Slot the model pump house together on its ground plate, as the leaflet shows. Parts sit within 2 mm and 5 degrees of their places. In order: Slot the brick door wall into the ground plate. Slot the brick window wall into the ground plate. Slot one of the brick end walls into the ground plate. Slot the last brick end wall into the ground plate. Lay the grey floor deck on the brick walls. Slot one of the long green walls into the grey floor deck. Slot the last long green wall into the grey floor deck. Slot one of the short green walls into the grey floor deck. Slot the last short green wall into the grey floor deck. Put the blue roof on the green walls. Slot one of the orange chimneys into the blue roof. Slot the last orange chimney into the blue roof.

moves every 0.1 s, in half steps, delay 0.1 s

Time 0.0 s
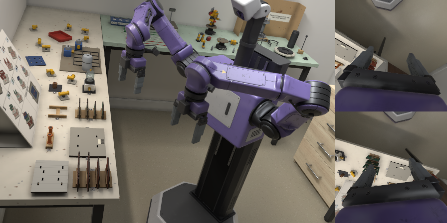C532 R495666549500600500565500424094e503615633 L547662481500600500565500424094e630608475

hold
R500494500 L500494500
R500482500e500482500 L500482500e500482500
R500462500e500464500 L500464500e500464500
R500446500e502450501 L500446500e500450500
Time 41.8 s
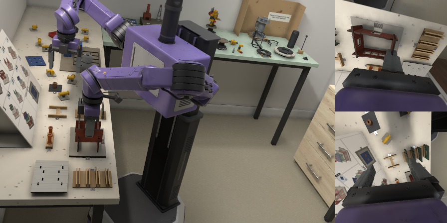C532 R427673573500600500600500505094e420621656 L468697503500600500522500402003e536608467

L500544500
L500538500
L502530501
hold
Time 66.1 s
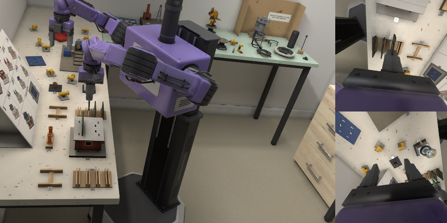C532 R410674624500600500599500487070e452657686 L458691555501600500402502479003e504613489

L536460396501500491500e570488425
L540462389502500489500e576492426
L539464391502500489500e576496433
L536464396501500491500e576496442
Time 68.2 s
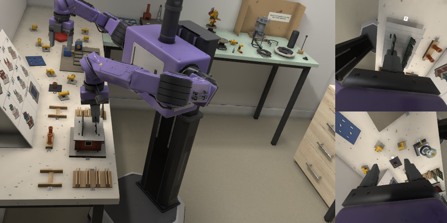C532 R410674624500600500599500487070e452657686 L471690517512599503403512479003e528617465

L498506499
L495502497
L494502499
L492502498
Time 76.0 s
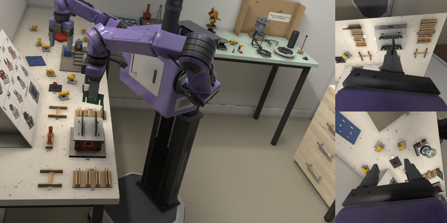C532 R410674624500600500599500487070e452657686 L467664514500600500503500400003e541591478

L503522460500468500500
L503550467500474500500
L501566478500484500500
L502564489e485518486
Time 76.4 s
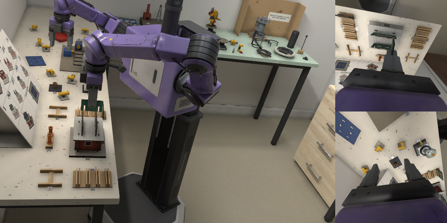C532 R410674624500600500599500487070e452657686 L467669508500600500519500402003e542591478

L499548497e485516489
L500530500e491512492
L502514501
hold
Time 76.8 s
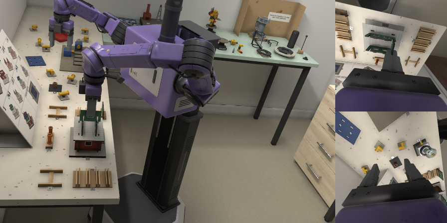C532 R410674624500600500599500487070e452657686 L467678507500600500521500402003e540594475

L500500500
hold
hold
L500508500
L500516500
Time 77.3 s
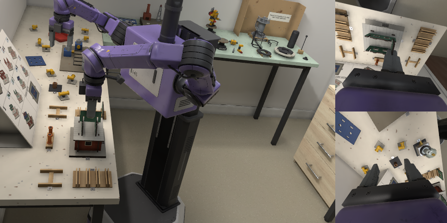C532 R410674624500600500599500487070e452657686 L467678507500600500521500402003e540595475

L500524500
L498526499
L500532500500498500500
L500536500
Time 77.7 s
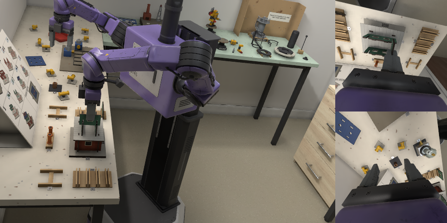C532 R410674624500600500599500487070e452657686 L467682507500600500521500402003e538595475

L500540500e483514493
L500540500e483516493
L503534499e488514493
L503526499e490510497
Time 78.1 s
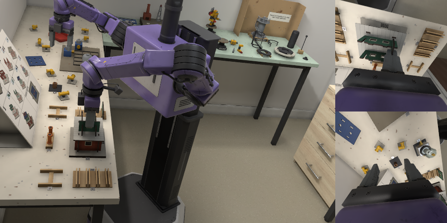C532 R410674624500600500599500487070e452657686 L467690507500600500522500402003e535598474

L503514499e495506497
L500506500
hold
hold
L500502500500500500512
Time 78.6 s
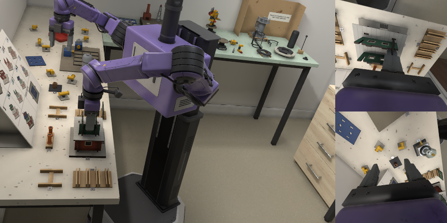C532 R410674624500600500599500487070e452657686 L467692507500600500522500402003e534599474

hold
hold
hold
L500490500
L500472500
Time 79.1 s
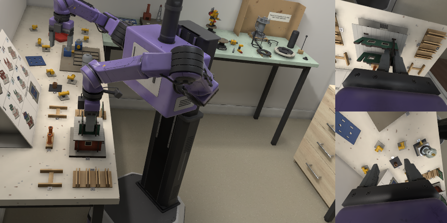C532 R410674624500600500599500487070e452657686 L467692507500600500522500402015e534599474

L499450502500502500500
L501434505500506500500
L501438514500512500500e519484507
L502458524500518500500e509492505
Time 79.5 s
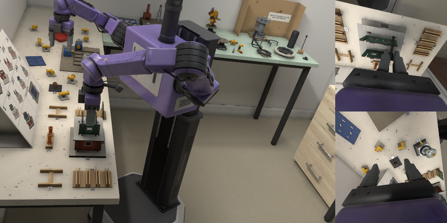C532 R410674624500600500599500487070e452657686 L467683508500600500520500402015e538595475

L503482534500526500500e494500503
L503500543500534500500e484502504
L503508550500540500500e476506505
L504512553500542500500e473508507
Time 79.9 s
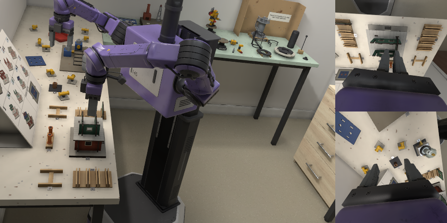C532 R410674624500600500599500487070e452657686 L468680514500600500502500400015e536595476

L504512556500542500500e471510506
L503510555500540500500e470510508
L504512553500540500500e468510507
L504512553500542500500e467510509
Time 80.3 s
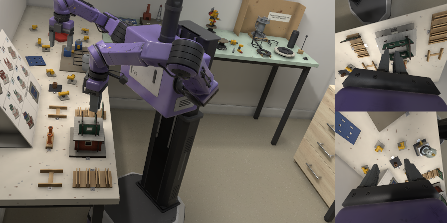C532 R410674624500600500599500487070e452657686 L468682525500600500475500403015e530597478

L504512553500542500500e466510510
L503510555500542500500e467512513
L504512553500542500500
L504512553502542501500
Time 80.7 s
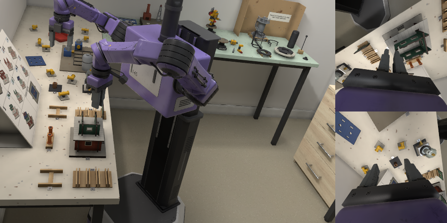C532 R410674624500600500599500487070e452657686 L469684535500600499450499413015e524599480

L504510553502540501500
L504512553500540500500
L503512555500540500500e461516519
L503512555501542498500e459522518
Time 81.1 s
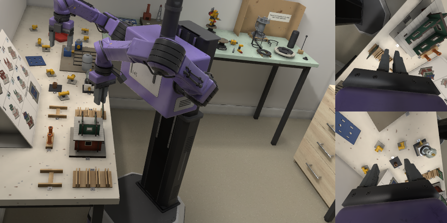C532 R410674624500600500599500487070e452657686 L470686545500600499429499430015e517601484

L504510553500542500500e461522519
L504510553500542500500
L504510553502540501500
L504512553502540501500
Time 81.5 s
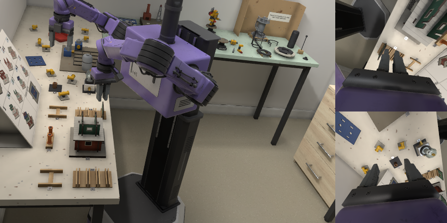C532 R410674624500600500599500487070e452657686 L470688555500600499413500451015e510605488

L502516548500536500500
L504522541500532500500
L502538532500526500500
L503558523502518501500e470538512
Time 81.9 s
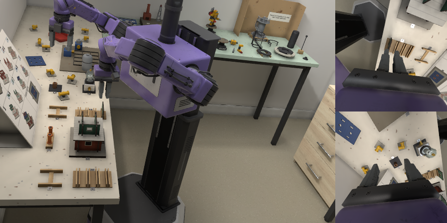C532 R410674624500600500599500487070e452657686 L470692563500600500404500472015e504608493

L502570513500510500500e470544508
L501570505
L500558500
L500542500502500501500
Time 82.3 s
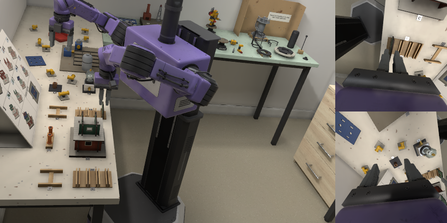C532 R409674624500600500599500487070e452657686 L471703566500600499402500479015e500614495

L500524500
hold
hold
hold
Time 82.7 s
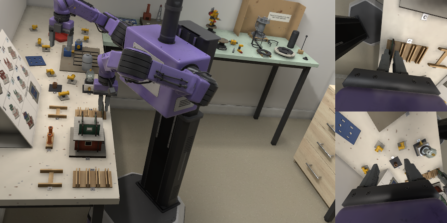C532 R410674624500600500599500487070e452657686 L471708566500600500402500479015e498617495

L500500500500500500485
hold
hold
hold
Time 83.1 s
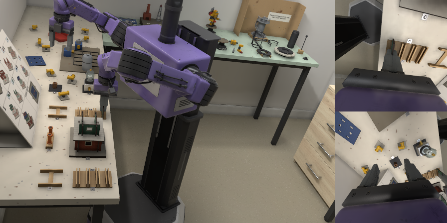C532 R410674624500600500599500487070e452657686 L471708566500600500402500479003e498617495

L500498500
L500486500
L501470498500498500500
L500446496500494500500
L500434488500488500500e524466486
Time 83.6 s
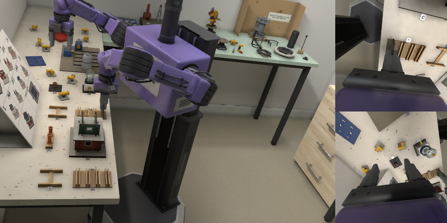C532 R409674624500600500599500487070e452657686 L471704565500600500403500477003e500614495

L497438482500480500500e526470483
L495454474500474500500
L493466468500466500500
L493470464498462499500
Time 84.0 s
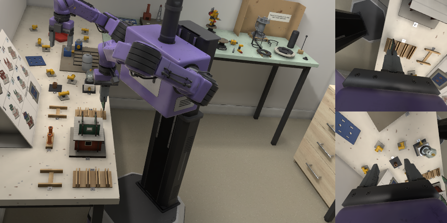C532 R410674624500600500599500487070e452657686 L470694561499600500407499462003e505608491

L494472462498458499500
L494472462500458500500
L493472464500458500500e531478483
L493472464501460498500
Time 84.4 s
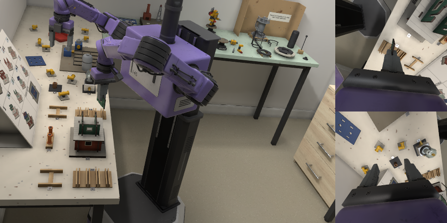C532 R410674624500600500599500487070e452657686 L469689555499600500419499442003e510604489

L494472462501460498500
L493472461500458500500
L494472462500458500500
L493472464500458500500
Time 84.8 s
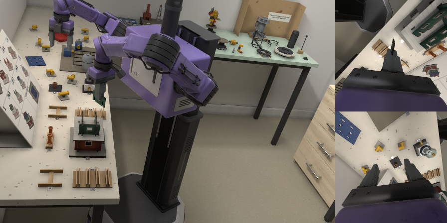C532 R410674624500600500599500487070e452657686 L467683547500600500440500420003e517598486

L494472462500460500500
L492472463498460499500e529482494
L493472461498460499500e526484495
L494472462500458500500e528484496
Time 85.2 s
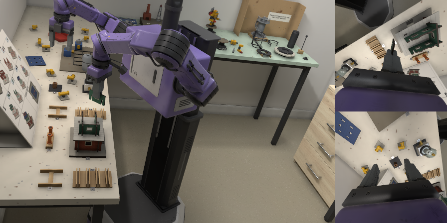C532 R410674624500600500599500487070e452657686 L466678540500600500463500407003e523595485

L494472462500458500500e529480498
L493472464500458500500e528482500
L493472464500460500500
L493472464500460500500
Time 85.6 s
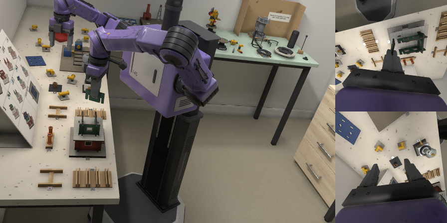C532 R410674624500600500599500487070e452657686 L465673534500600500486500401003e527592485

L493472464498462499500
L494478466498464499500
L496492472500468500500
L496508475500474500500
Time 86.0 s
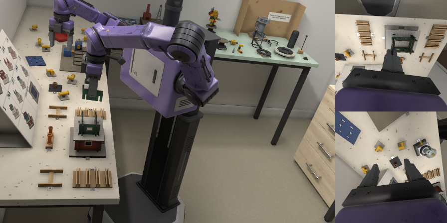C532 R410674624500600500599500487070e452657686 L464669527500600500513500401003e532588486

L497530482500482500500e494508494
L499548490500490500500e486514492
L499548497e483514493
L501534498
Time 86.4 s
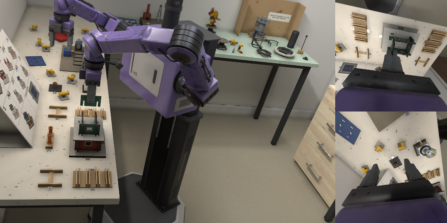C532 R410674624500600500599500487070e452657686 L463676525500600500521500402003e531590485

L500516500
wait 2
L500500500
hold
L500502500
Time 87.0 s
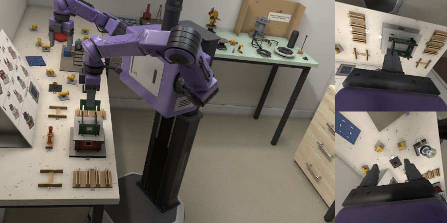C532 R410674624500600500599500487070e452657686 L463678525500600500521500402003e530591485

L500508500500498500500
L500516500
L500524500
L500526500
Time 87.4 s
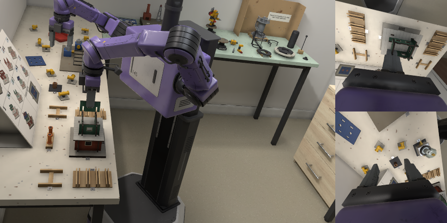C532 R410674624500600500599500487070e452657686 L463680525500600500522500402003e529591485

L500532500
L501536498
L502540501e484514495
L502540501e484514495
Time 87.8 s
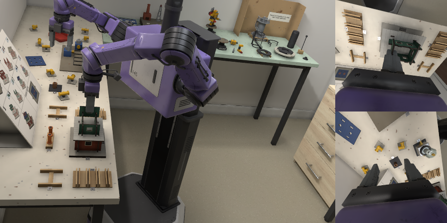C532 R410674624500600500599500487070e452657686 L463687525500600500522500402003e526593485

L502534501e486512496
L501526498e489508498
L501514498e494504499
Le498502499
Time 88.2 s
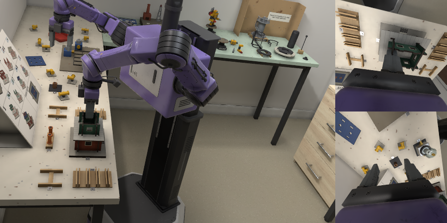C532 R409674624500600500599500487070e452657686 L463692525500600500522500402003e524595485

hold
hold
R500500500500500500524 L500502500500500500512
hold
hold
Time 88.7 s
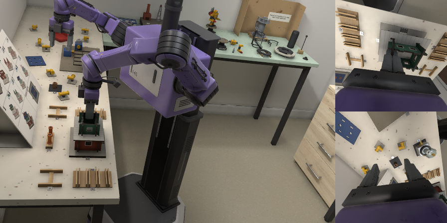C532 R410674624500600500599500487070e452657686 L464693525500600500522500402015e524595485

hold
hold
hold
hold
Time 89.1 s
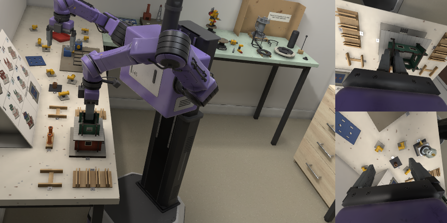C532 R410674624500600500599500487094e452657686 L463693525500600500522500402015e524595485

hold
R493502508500496500500 L501490498
R479506520500490500500e506500501 L501472498
R456512539500480500500e510502503 L501448498500502500500
R434518561500468500500e510502503 L502424497500504500500
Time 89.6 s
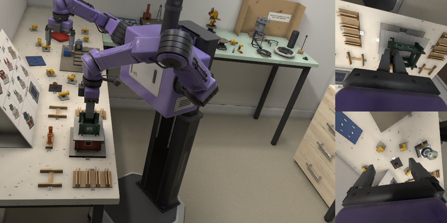C532 R407675626500600500600500491094e452657686 L464689524500600500522500402015e525594484

R419522575500460500500e504508500 L503414488500510500500
R413524581500458500500e500504500 L506420474500520500500
R411524580501458503500e491502495 L508442458500530500500
R411524580501458503500e485498494 L511470449500536500500
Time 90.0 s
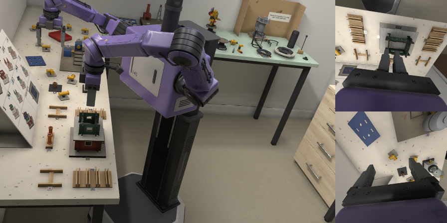C532 R390680641501600499598499519094e453658686 L465674520499600500510500401015e534591481

R412526578501458503500e480504491 L512490444500538500500
R416534576501460503500 L512500444498540499500
R427548566501466503500 L512500444498542499500
R440566555501472503500 L514502445498542499500
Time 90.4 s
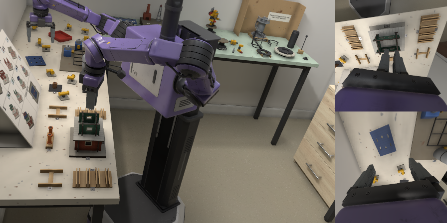C532 R375686655501600499590500543094e448660684 L467672510499600500485500401015e540596474

R459576538502480501500 L515502444498542499500e528534463
R476576521 L513502443500542500500e528536463
R489564510501496503500 L513500443500542500500e528536468
R496546502501498503500 L513500443500542500500e528532472
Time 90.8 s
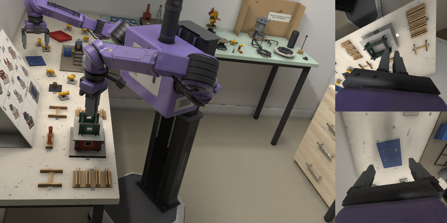C532 R369700660501600500586499551094e447666681 L469672499499600500458500409015e546602467

R500526500 L515502444498540499500e527532474
L513502443498540499500
L513502443498542499500
L513500443500542500500
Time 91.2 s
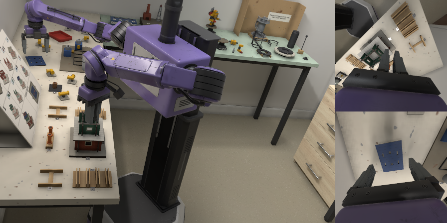C532 R369703660500600500586500551094e448668681 L471673489500600500436500423015e551608463

L512500444500542500500
L512500444500542500500
L512502444500542500500
L515502444498542499500
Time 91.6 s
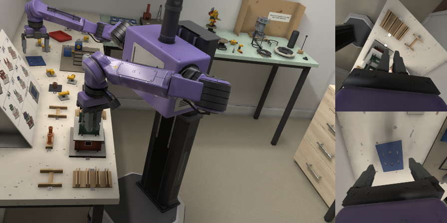C532 R369703660500600500586500551094e448668681 L474673478500600501417500444015e556613460

L515502444498540499500e521530487
L514500445500538500500
L510500450500536500500
L508500458500530500500
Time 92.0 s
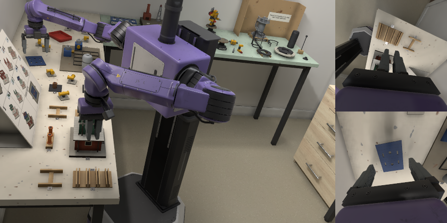C532 R369703660500600500586500551094e448668681 L476673469500600501407500464015e559617458

L507500469498524499500
L505500480500516500500
L502500489
hold
